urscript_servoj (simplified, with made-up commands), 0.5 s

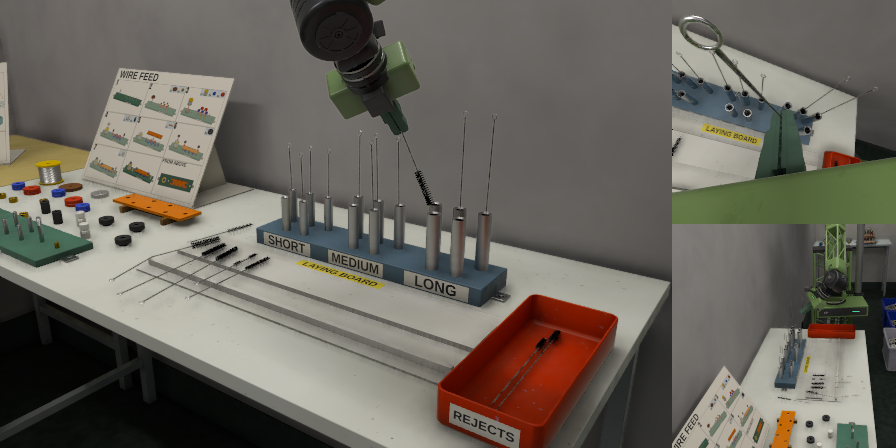R joints 6 30 109 -56 59 96, 752 -246 1025, -11 -70 -70, -87 -28 41, 0. Torso joints 562. Base. Camera 401 610 1206, 45 -83 -33, -88 -47 -1
servoj([0.1055, 0.5280, 1.9076, -0.9757, 1.0298, 1.6728])
rq_move(254)
set_torso([0.562])
set_base([0.000, 0.000, 0.0000])

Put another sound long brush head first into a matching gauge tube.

servoj([0.2025, 0.4888, 1.9551, -1.0225, 0.9731, 2.2293])
rq_move(255)
set_base([0.000, 0.000, -0.0001])
